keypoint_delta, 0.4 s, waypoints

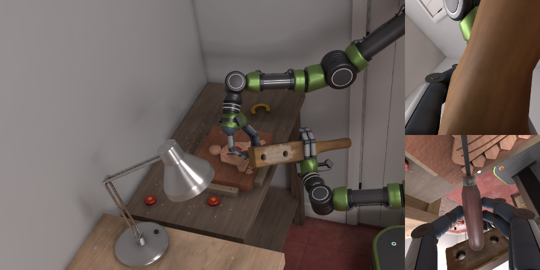R -25 1141 1287, 33 84 -44, 80 0 60, 22, tips 0 -19 145, 12 20 145, -12 20 146. L 158 1090 1300, 0 -71 71, -33 67 67, 0, tips 0 1 142, 12 -2 144, -12 -7 142. Base. Camera 1275, -10 63 77, 99 16 0

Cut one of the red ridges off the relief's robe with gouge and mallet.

R497501501512501508488501490t500524489i500481493m500481492 L505491490496500501500501503t500482488i500515493m500506497 B500500500
